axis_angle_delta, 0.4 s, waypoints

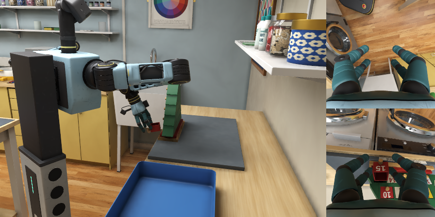R 336 -183 949, 27 -33 -90, 77 63 0, 48, tips 18 -32 131, 19 32 131, -19 26 133, -19 -25 133. L 303 400 1081, -1 0 -100, -30 95 0, 50, tips 19 33 131, 19 -33 131, -19 -33 131, -19 33 131. Base. Camera -518 -1037 1417, 72 63 -30, 67 -75 2

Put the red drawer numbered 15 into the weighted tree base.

right position: 0.9 -1.4 0.0; rotation: -0.64 -0.64 -0.43 0.6; gripper: 4.8; thumb: 0.0 -0.1 0.0; index: 0.0 0.0 0.0; middle: 0.0 -1.3 -0.3; ring: 0.0 1.3 -0.3
left position: 0.0 0.0 0.0; gripper: 4.9; thumb: 0.0 0.0 0.0; index: 0.0 0.0 0.0; middle: 0.0 0.0 0.0; ring: 0.0 0.0 0.0
base: 0.0 0.0 0.0
